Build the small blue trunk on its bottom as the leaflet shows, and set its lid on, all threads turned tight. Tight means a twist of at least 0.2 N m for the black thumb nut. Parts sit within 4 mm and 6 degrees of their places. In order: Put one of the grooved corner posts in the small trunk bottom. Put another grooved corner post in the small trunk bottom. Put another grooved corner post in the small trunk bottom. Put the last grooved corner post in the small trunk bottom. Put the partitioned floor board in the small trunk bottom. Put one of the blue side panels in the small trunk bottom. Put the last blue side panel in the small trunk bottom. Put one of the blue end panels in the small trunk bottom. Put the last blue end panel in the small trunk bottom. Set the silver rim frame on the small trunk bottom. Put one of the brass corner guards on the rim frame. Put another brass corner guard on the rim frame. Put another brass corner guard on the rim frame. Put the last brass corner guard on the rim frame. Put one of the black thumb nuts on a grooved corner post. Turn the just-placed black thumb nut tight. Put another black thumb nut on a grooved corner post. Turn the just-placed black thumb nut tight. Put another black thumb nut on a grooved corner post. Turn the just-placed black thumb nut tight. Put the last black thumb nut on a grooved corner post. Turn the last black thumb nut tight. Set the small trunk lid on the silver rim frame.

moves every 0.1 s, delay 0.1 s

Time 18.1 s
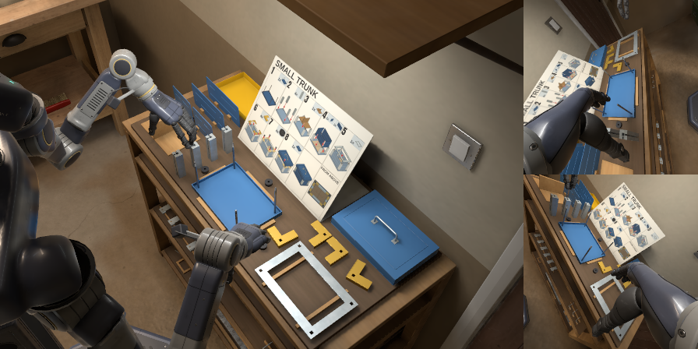C550 R498752403500600500537500593096t515488623i521606624m504606625r487607622l472604602e475746317 L442756499500600500407500536096t515512623i521394624m504394625r487393622l472396602e369755485

B545465539
B540469535
B533474530
B525480523
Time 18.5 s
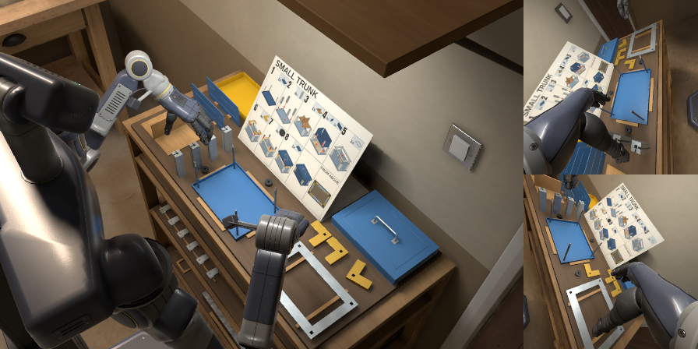C550 R518752411500600500526500596096t515488623i521606624m504606625r487607622l472604602e505746324 L453756501500600500403500526096t515512623i521394624m504394625r487393622l472396602e381755479

B516487514
B507495506
hold
hold
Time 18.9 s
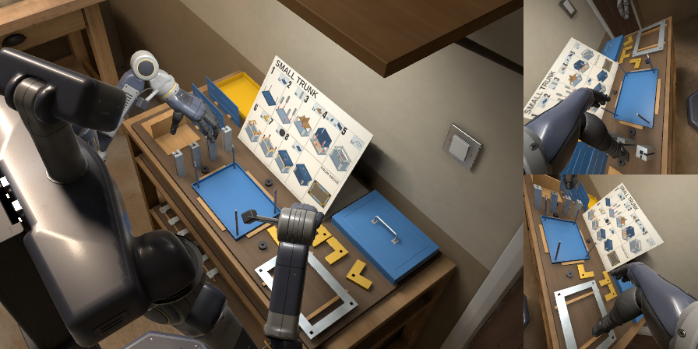C550 R522752414500600500524500597096t515488623i521606624m504606625r487607622l472604602e512746326 L454755502500600500403500523096t515512623i521394624m504394625r487393622l472396602e383755478

hold
hold
hold
hold
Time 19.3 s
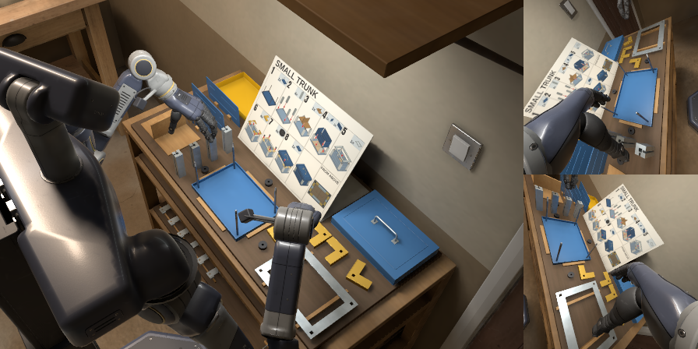C550 R522752414500600500524500597096t515488623i521606624m504606625r487607622l472604602e511746326 L454756502500600500403500523096t515512623i521394624m504394625r487393622l472396602e383755478

hold
hold
hold
Li498500500m500512501r500507501l500501500
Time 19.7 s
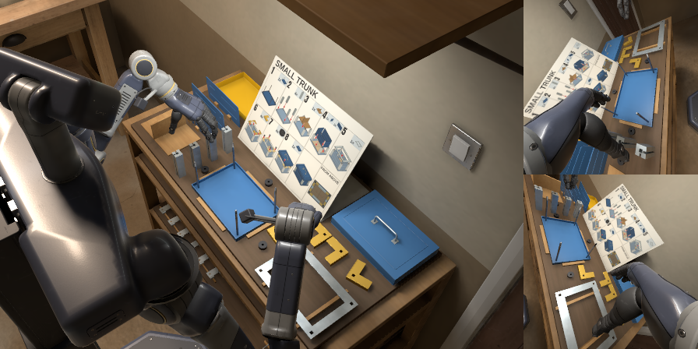C550 R522752414500600500524500597096t515488623i521606624m504606625r487607622l472604602e511746326 L454755502500600500403500523096t515512623i521394624m504394625r487393622l472396602e384755478

Li496500500m500543488r500533498l502518507
Li495500500m501559464r502562474l505549500
Lm502545454r502556453l507563475
Li498500500m502521464r503532451l505546453
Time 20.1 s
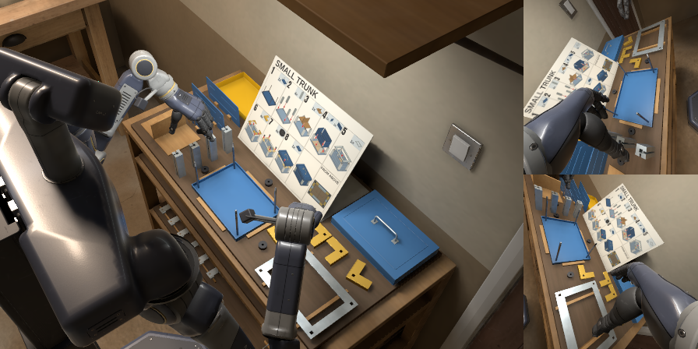C550 R522752414500600500524500597096t515488623i521606624m504606625r487607622l472604602e511746326 L454756502500600500403500523073t515512623i516395624m505452594r489453599l476444603e384755478

Lm501505484l503518460
Lm501502493r500501490l500501479
Lm500500496l501500496
L499500499500502500500t500493501i499507501m500500497r500500496l501499497
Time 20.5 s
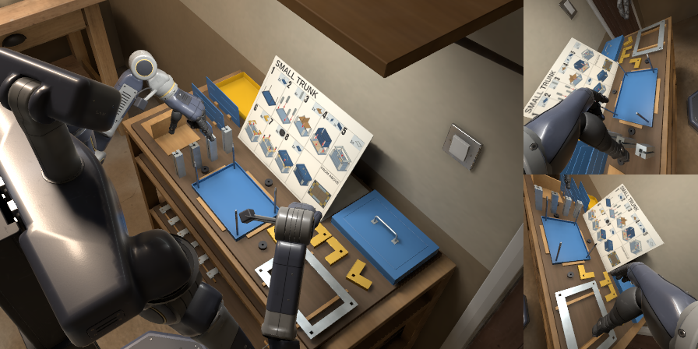C550 R522752414500600500524500597096t515488623i521606624m504606625r487607622l472604602e511746326 L454756502500600500403500523072t515512623i516395624m506456576r490460570l478462562e384755478

L496499500500505500500t500488501i499511501e496496504
L492501501500510500500t500487501i500512501l500499498e489492507
L487506502500517500500t500487500i500513500e482487509
L483512503500523500500t500487500i500513500e478483510
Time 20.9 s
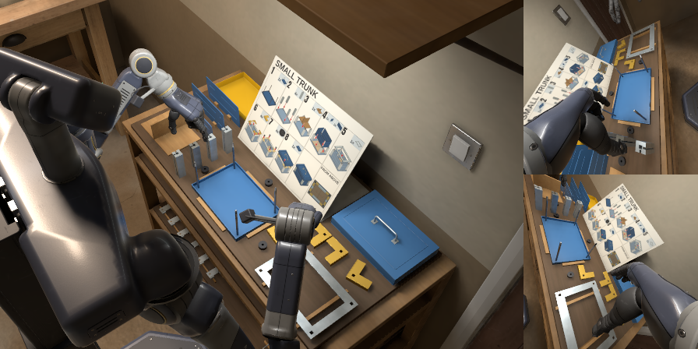C550 R522752414500600500524500597096t515488623i521606624m504606625r487607622l472604602e511746326 L451757503500600500408500539051t515498624i515409625m506456575r490460566l479461560e379752481

L480520504500528499500t500487500i500513500e475479511
L480525504500529499500t500487500i500513500e477478512
L482525503500526500500t500489500i500511500e482478512
L486520502500520500500t500492500i500505500e489481511
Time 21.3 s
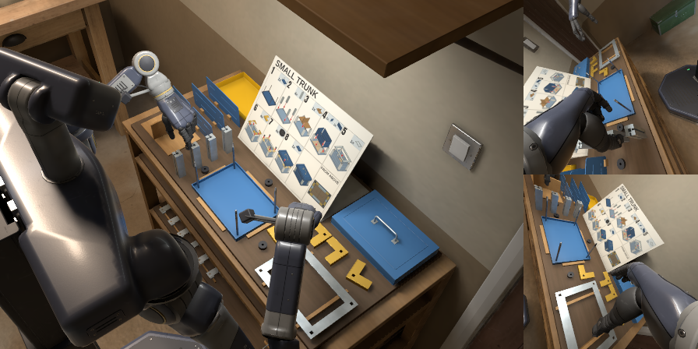C550 R522752414500600500524500597096t515488623i521606624m504606625r487607622l472604602e511746326 L443767505500600500431500573027t515483624i515425625m506456575r490460566l479461560e369742485

L491512501500513500500t500499500i500503500e494487508
L495506500500507500500t500498500e498493505
L498502499t500494499i501509499m500500499r500499499l500500499e499497502
Lt500499500i500501500m500500499r500499500l501500500
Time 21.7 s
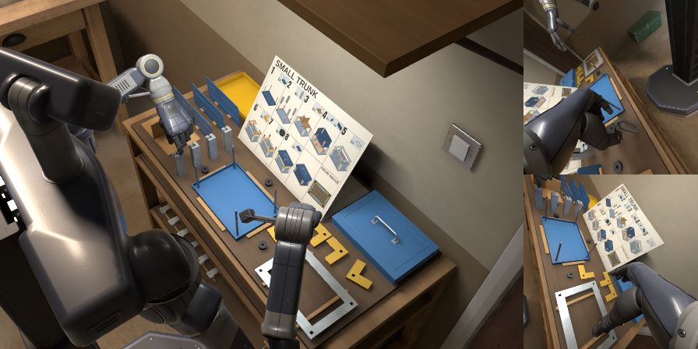C550 R522752414500600500524500597096t515488623i521606624m504606625r487607622l472604602e511746326 L440771505501600500441500581023t515480624i515427625m506456574r490460566l479461560e367739487

Lt501491498i501509498r500500499l500500499
Lt500502500i499496500m500500501r500500501l501500500
L500501499
L500504499i499495501
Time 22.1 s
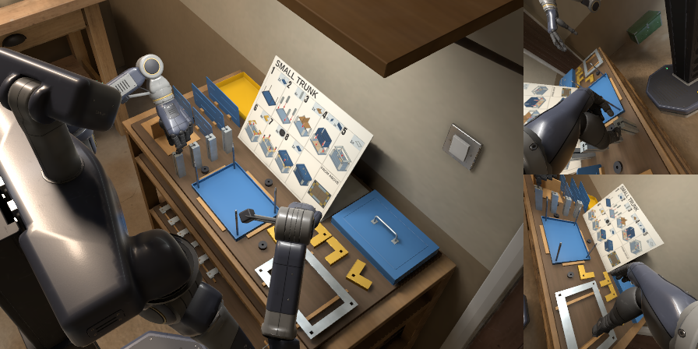C550 R522752414500600500524500597096t515488623i521606624m504606625r487607622l472604602e511746326 L440771505500600500441500581018t515476624i515430625m506457574r490460566l479461559e367739487

L500507499
L500511499
L500514499
L499514499
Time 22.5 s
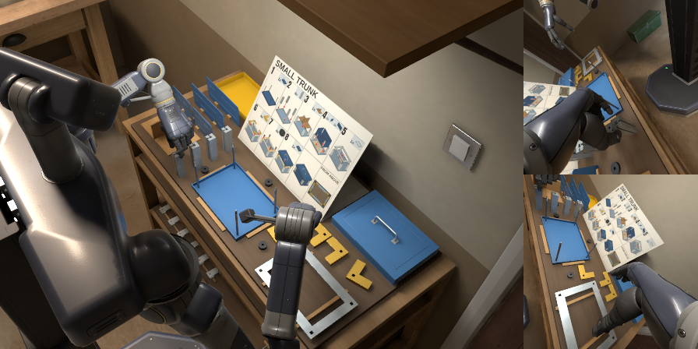C550 R522752414500600500524500597096t515488623i521606624m504606625r487607622l472604602e511746326 L441775505500600500441500581021t515478624i515428625m506457575r490460566l479461559e367740486

L499511499
L499507499
L500504499
hold
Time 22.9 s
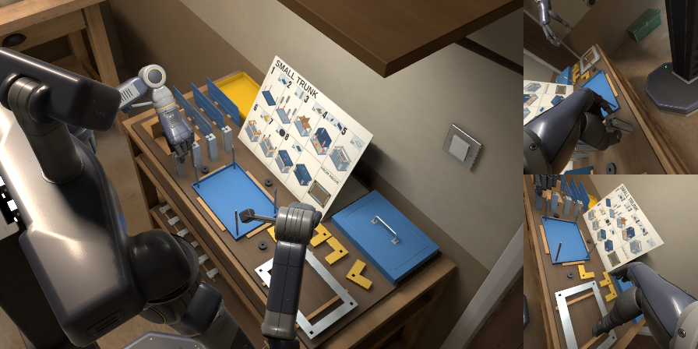C550 R522752414500600500524500597096t515488623i521606624m504606625r487607622l472604602e511746326 L440780505500600500441500581021t515478624i515428625m506457575r490460566l479461559e368742485

hold
Lt500497500i500503500
Lt500496500i500504500
Li500504500
Lt500497500i500504500
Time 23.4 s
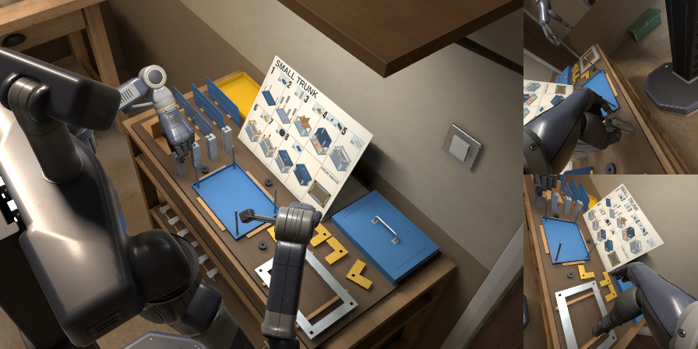C550 R522752414500600500524500597096t515488623i521606624m504606625r487607622l472604602e511746326 L441780505500600500441500581017t515475624i515431625m506457575r490460566l479461559e368742485

Lt500497500i500504500
Li500504500
Lt500497500i500505500
Lt500497500i500505500
